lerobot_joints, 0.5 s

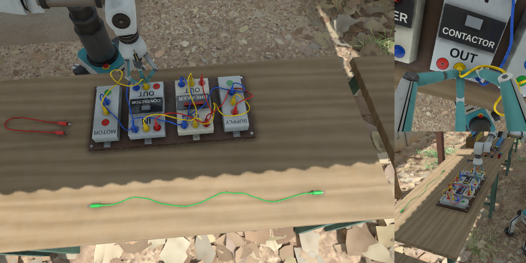R joints 109 32 -106 84 101 -82 -162, 692 -180 89, 2 0 -100, -85 -52 -1, 0, tips 0 -9 198, 6 4 197, -3 2 196. Torso joints 277. Base. Camera 1236 -495 876, -30 32 -90, 76 65 -2
{"j1.pos": 109.2, "j2.pos": 32.5, "j3.pos": -105.8, "j4.pos": 84.3, "j5.pos": 101.2, "j6.pos": -82.4, "j7.pos": -162.0, "grip.pos": 0, "thumb_x.pos": 0.0, "thumb_y.pos": -8.6, "thumb_z.pos": 198.3, "index_x.pos": 6.0, "index_y.pos": 4.0, "index_z.pos": 197.4, "middle_x.pos": -2.9, "middle_y.pos": 1.9, "middle_z.pos": 196.4, "t1.pos": 277.0, "forward.pos": 0.0, "left.pos": 0.0, "turn_left.pos": 0.0}

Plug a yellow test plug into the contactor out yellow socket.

{"j1.pos": 108.0, "j2.pos": 32.3, "j3.pos": -106.3, "j4.pos": 83.9, "j5.pos": 101.1, "j6.pos": -81.7, "j7.pos": -162.4, "grip.pos": 0, "thumb_x.pos": 0.0, "thumb_y.pos": -1.9, "thumb_z.pos": 196.3, "index_x.pos": -4.1, "index_y.pos": -2.8, "index_z.pos": 194.4, "middle_x.pos": 4.8, "middle_y.pos": -3.3, "middle_z.pos": 194.0, "t1.pos": 275.8, "forward.pos": -0.3, "left.pos": 0.0, "turn_left.pos": 0.0}
